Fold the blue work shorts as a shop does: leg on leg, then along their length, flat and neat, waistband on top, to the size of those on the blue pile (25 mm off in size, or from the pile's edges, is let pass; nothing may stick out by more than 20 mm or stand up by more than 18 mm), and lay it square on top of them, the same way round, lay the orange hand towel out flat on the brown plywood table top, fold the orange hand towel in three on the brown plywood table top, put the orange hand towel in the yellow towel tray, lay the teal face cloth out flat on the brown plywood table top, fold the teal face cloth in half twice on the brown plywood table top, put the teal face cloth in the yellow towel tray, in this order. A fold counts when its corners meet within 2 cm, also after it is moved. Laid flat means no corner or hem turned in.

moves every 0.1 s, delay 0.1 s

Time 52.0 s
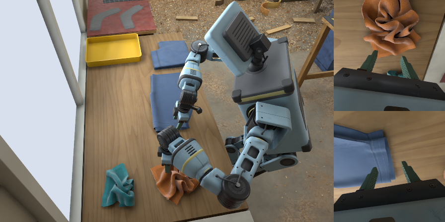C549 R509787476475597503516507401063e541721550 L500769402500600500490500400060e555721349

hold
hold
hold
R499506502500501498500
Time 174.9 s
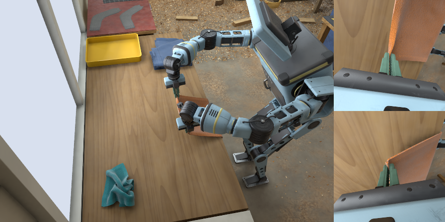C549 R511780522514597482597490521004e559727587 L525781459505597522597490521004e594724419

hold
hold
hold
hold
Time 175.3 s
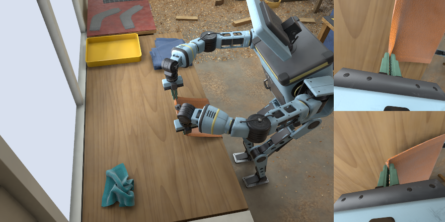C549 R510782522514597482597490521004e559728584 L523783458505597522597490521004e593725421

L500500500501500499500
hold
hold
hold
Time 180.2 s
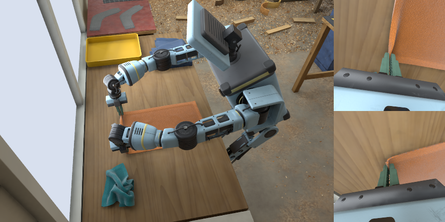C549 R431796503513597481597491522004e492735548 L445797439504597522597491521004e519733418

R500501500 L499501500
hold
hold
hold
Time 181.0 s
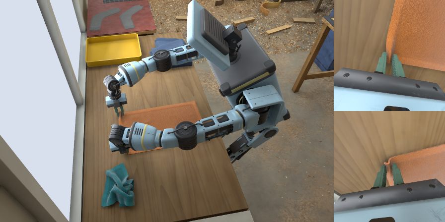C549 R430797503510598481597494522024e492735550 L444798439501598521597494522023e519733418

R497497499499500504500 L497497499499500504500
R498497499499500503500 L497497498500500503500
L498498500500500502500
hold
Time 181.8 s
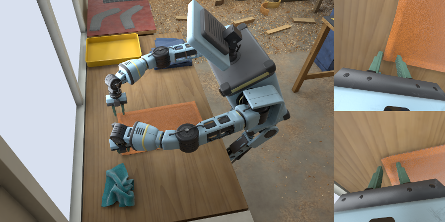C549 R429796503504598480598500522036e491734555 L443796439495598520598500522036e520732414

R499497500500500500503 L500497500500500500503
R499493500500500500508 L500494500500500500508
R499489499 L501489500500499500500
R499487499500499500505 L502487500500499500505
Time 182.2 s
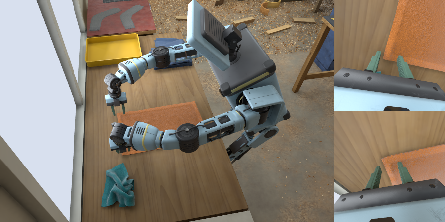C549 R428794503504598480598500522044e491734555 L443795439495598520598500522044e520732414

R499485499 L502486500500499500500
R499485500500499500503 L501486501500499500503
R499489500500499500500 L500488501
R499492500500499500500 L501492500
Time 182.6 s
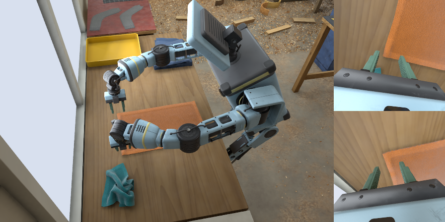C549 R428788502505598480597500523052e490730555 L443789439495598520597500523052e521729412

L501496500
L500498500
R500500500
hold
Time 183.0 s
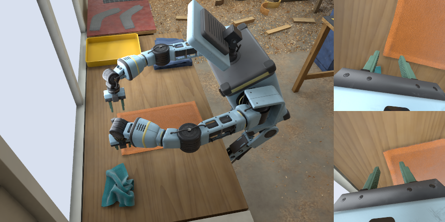C549 R428786502505598480597500524052e490729554 L444787439495598520597500524052e521727411

hold
hold
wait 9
B505500500
B511500500
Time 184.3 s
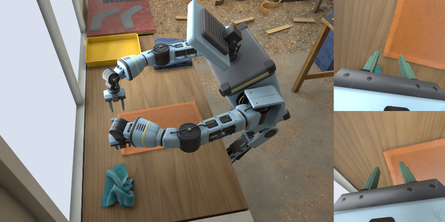C549 R428786502505598480597500524052e490729554 L443787439495598520597500524052e521727411

B511500500
hold
hold
hold
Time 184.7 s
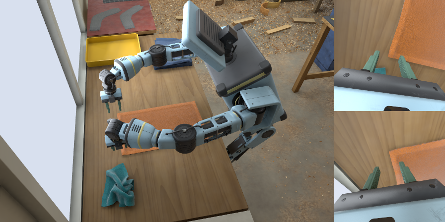C549 R424787502505598480597500524052e487729554 L439787438495598520597500524052e518727410

hold
hold
hold
hold
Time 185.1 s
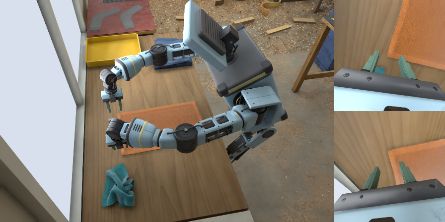C549 R424786502505598480597500524052e487729554 L440787438495598520597500524052e518727411

hold
hold
hold
R502507501500500499500 L500507500500500499500
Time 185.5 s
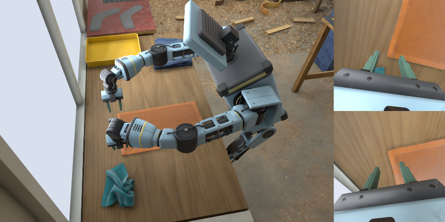C549 R424786502505598480597500524052e487729554 L440787438495598520597500524052e518727411

R503514502500501498497 L501514500500501498497
R504518502 L501518500501501498500
R504517501501501498500 L501518500501501498500
R504517502501501498500 L501517500
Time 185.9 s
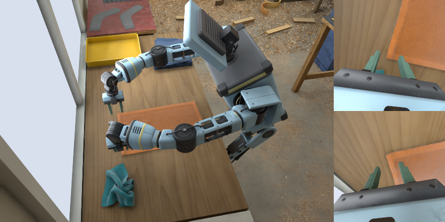C549 R426792503507598480597498523049e487732554 L440793438498598521597498523049e517730413

R504515501 L501515500500501499500
R502510502500501499500 L500510499500501499500
L500503500
R500500500
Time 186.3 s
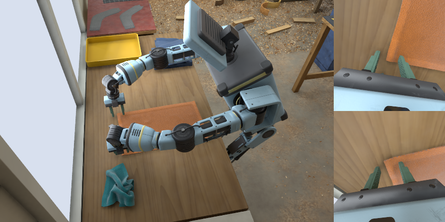C549 R427797503509598480598496521049e488735554 L441798438499598521598496521049e516733415

hold
hold
R500501500 L500501501
R500502500 L500503501
R500503499 L500504501
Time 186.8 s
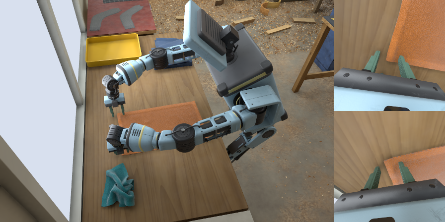C549 R427797503509598480598496521049e488735554 L441798438499598521598496521049e517734415

R500503499 L500503500
R501503499 L500503500
R500504500 L500503500
R500504500 L500503501
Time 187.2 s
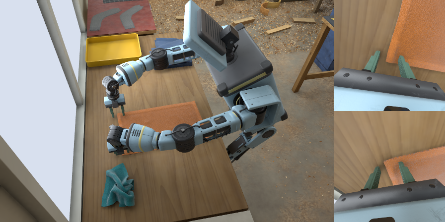C549 R427798503509598480598496521049e488736553 L441799438499598521598496521049e516734416

R500503500 L499503501
R500503500 L499504501
hold
R500504499
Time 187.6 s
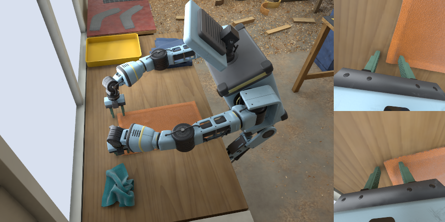C549 R427799503509598480598496521049e488736552 L441800439499598521598496521049e516735417

hold
hold
R501503500500500500494 L500503501500500500494
R502503500 L501503501
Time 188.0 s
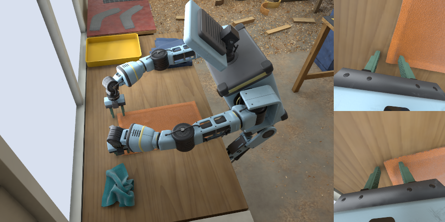C549 R427799503509598480598496521049e488736552 L441800439500598521598496521049e516735417

R502503500500500500494 L502503502500500500489
R503504500 L503503501
R503504501500500500495 L503503501500500500495
R504503501 L503503501500500499500
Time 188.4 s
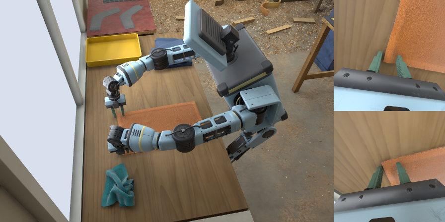C549 R428799503509598481598495521037e488736554 L442800439500598521598495521037e517735415

R503504501500500499495 L503503501500500499495
R503504501 L503503501
R503504500501500499494 L503503500501500499495
R503504501501500498500 L503503501
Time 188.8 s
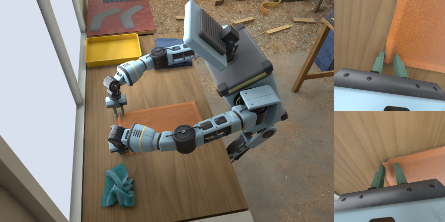C549 R429799503510598480598495521027e487736556 L443800439501598521598495521026e517735414

R503504501501500498495 L503504501500500498494
R504504501 L503504501500500498500
R503504501500500498495 L503504500500500498495
R503503501500500497500 L504503501501500497500
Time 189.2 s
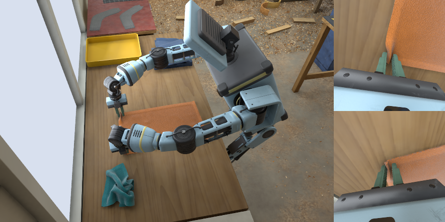C549 R431799503512598482597492521015e487736556 L444800440503598522597492522015e517735414

R503504500501500497497 L503503500501500497497
L502504501
R502504500 L502504500500500498500
R501504500500499499500
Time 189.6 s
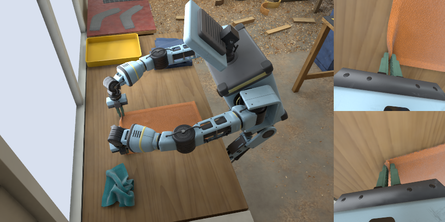C549 R432799503515597482597489521008e488736555 L445800440506597523597489522007e517735415

hold
hold
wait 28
L500504501
hold
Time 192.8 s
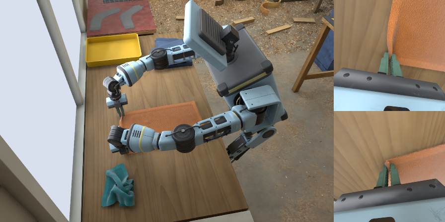C549 R432799503516597482597488522008e488736554 L445800440507597523597488522007e517735415

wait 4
L500503500
hold
hold
L501504500
hold
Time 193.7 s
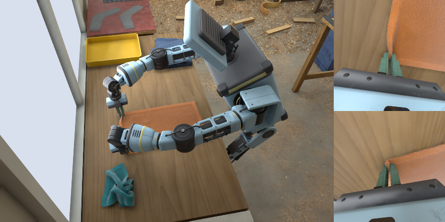C549 R432799503516597482597488522008e488736554 L445800440507597523597488522007e516735416

hold
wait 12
R503500501500501501500 L503498501500501501500
R506494502500501503500 L506492501499501503500
R510486503499500506500 L509485502498500507500
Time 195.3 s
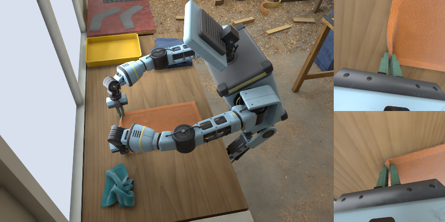C549 R432799503515597482597489521007e488736556 L446800440507597523597488521006e517735414

R513480503498500509500 L512479502498500509500
R515477503498500510495 L515477503498500510500
R516477503497500510500 L516477504498500510500
R517478503497500511500 L516479504498500511500
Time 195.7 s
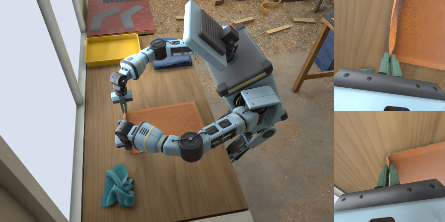C549 R437791505503598480598501521004e486732573 L451792441494598519598501521006e524729400

R517479504497500512500 L517480503498500512500
R519481504497499512500 L518480504498501512500
R519481504497499511500 L519481504498501512500
R516485503498500509500 L516485504498500510500
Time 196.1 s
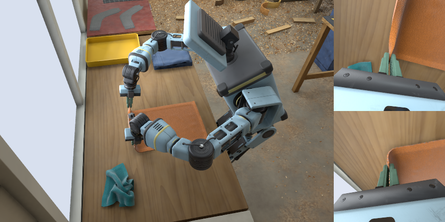C549 R445782506486596476596520521004e488728588 L458783443477596516596520521006e532724388

R512489502499500507500 L511490503498500507500
R506495501499500504500 L505495502
L502499500
hold
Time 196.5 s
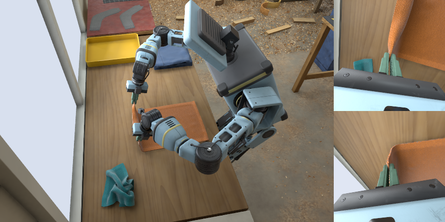C549 R450777507475593474593531520004e490725594 L463778444466593514593531520006e537722383

L500500500
hold
hold
B495500500
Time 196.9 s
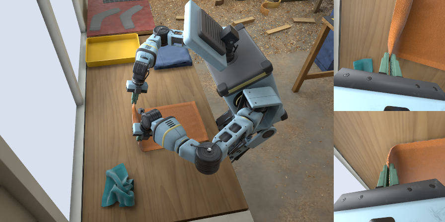C549 R450777507475593474593530520004e490725594 L464778444466593514593531520006e537722383

B481500500
B466500499
R505497501 L505497501500500501500 B455500499
B452500499
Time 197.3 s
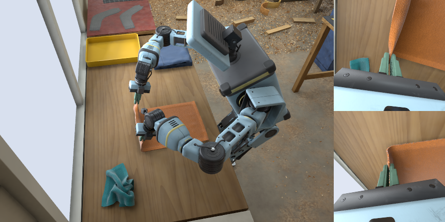C549 R456778509476593474593530520004e497725596 L470778445467593514593530520006e544722385

B458500500
B474500500
B490500500
hold
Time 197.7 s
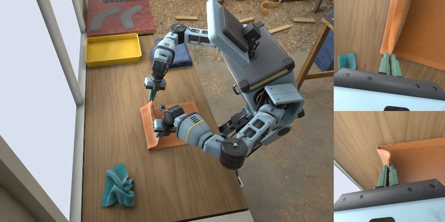C549 R475776513475593474593531520004e515725599 L489777449466593514593531520006e562722388

hold
hold
hold
hold
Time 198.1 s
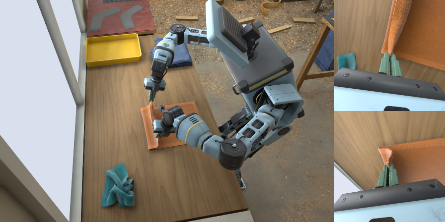C549 R474777513475593474593530520004e515725599 L487778449466593514593531520006e561722388

hold
hold
hold
hold
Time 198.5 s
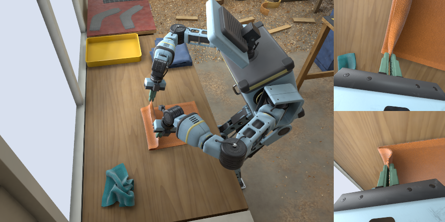C549 R474777513475593474593530520004e515725599 L488778449466593514593531520006e561722388

hold
R503503501499500503500 L504504500499500502500
R508507502499500505500 L508508501499500505500
R513512503498500508500 L513512501499499508500
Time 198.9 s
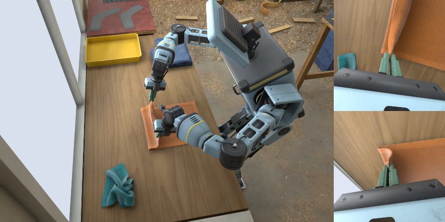C549 R475777513474593473593532520004e515726600 L488778449465593514593532519006e562722388

R516515503498499510500 L516515502498499510500
R517517504498499510500 L518518503497500510500
R517518504497500510500 L517518504498500510500
R517518503497500510500 L516518503498500510500
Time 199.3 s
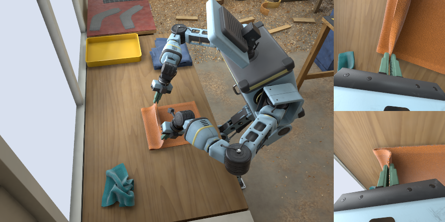C549 R481784514462588471587544520004e517730606 L495785450453588511587545519006e567726383

R517518503498500509500 L516519503498500509500
R518518503498500508500 L518519504498500508500
R517517504498500507500 L517518503498500507500
R514514504499500506500e504510504 L514514503499500505500e504510499
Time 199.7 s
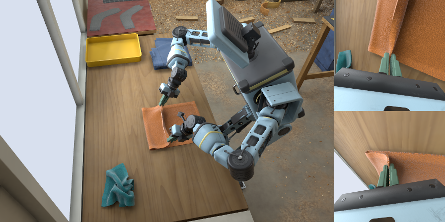C549 R489792516450581468581557518004e520737610 L502793452441580508580557518006e571733381

R510509503499500504500 L511510503499500503500
R506505501 L505504501
L502502500
R500500500
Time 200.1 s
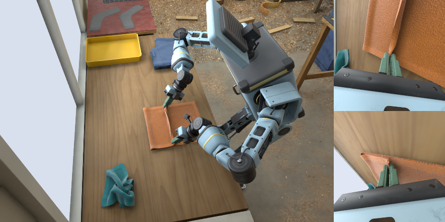C549 R493796517446577466577562517004e522740611 L507797453437577507577561517006e572736381

hold
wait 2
L501500500
R501500500 L502500501
R502499501 L502500501500500501500
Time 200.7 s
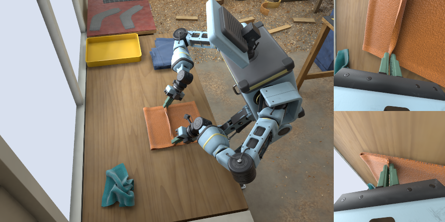C549 R493796517446577466577561517004e521740611 L507797453437577507577561517006e572736381

R502499501501500501500 L502500501
hold
hold
hold
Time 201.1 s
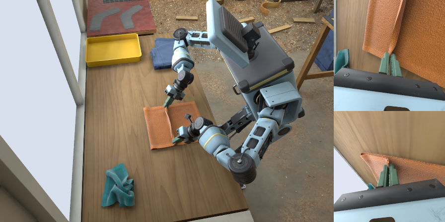C549 R494796517445577467577562517004e521740611 L508797453436577507577562517006e573737381

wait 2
R499499499500500500510 L498498499501499500508
R497498499499500499521 L496496498501499499520
R496497499 L495496498
R496497499500500500516 L495496499500500500530
R496497499 L496497499
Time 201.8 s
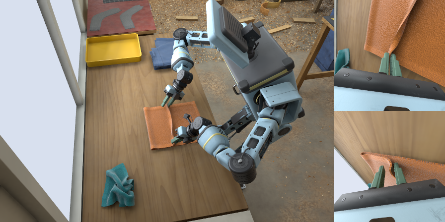C549 R493795517446577467577561517025e521740611 L507796452437577507577561518006e573736380

R496497499 L496497499
R497498499 L497497499
hold
L500500500
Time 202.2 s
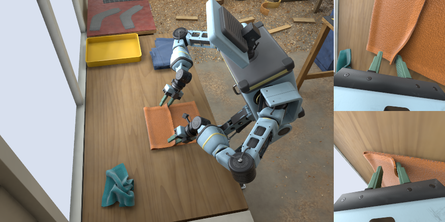C549 R491794516446577467577561517036e521739611 L505794452437577507577561518036e572735380

hold
R501500500 L501500501
R505499502501500497500 L505500502500500497500
R510499503501500494503 L511501503501501494503
R514500503502500490500 L514501504502501490500
